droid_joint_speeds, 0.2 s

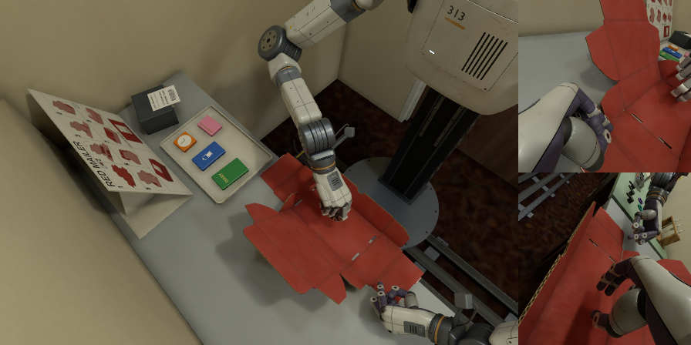R joints 36 37 -63 113 51 -57 -23, 437 -29 866, 20 -2 -98, 13 99 1, 29, tips 15 25 124, 24 69 125, 6 70 125, -10 40 66, -21 39 60. L joints 87 46 -143 81 28 39 105, 497 192 858, -39 -66 -64, -87 49 2, 0, tips 21 -44 81, 17 -48 125, 6 -43 75, -10 -40 67, -22 -39 60. Torso joints 763. Base. Camera 760 143 1725, -27 -39 -88, -74 67 -8

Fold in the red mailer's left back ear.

[-0.11, -0.05, -0.07, -0.22, -0.06, 0.20, -0.14, 0.69, 0.000, 0.000, 0.000, 0.000, 0.000, 0.000, 0.000, 0.000, 0.000, 0.000, 0.000, 0.000, 0.000, 0.000, 0.000, -0.04, 0.02, 0.07, -0.02, -0.08, 0.00, 0.05, 1.00, 0.000, 0.000, 0.000, 0.000, 0.000, 0.000, 0.000, 0.000, 0.000, 0.000, 0.000, 0.000, 0.000, 0.000, 0.000, 0.002, 0.000, 0.000, 0.00]
